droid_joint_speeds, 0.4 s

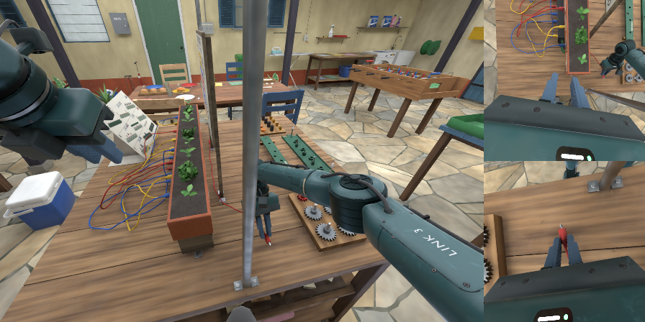R joints 75 -1 -106 37 103 -97 -160, 479 -76 40, -47 -17 -87, -33 94 -1, 13. L joints 134 63 -95 132 -80 92 -110, 371 221 412, 50 0 -87, 0 -100 0, 25. Torso joints 486. Base. Head 0 35. Camera 117 0 581, 82 0 -58, 0 -100 0

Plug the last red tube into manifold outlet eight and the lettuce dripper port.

[0.28, 0.64, 0.22, 0.92, 0.27, -0.03, 0.96, 1.00, 0.00, 0.00, 0.00, 0.00, 0.00, 0.00, 0.00, 0.77, 0.000, 0.000, 0.000, 0.000, 0.00, 0.00]
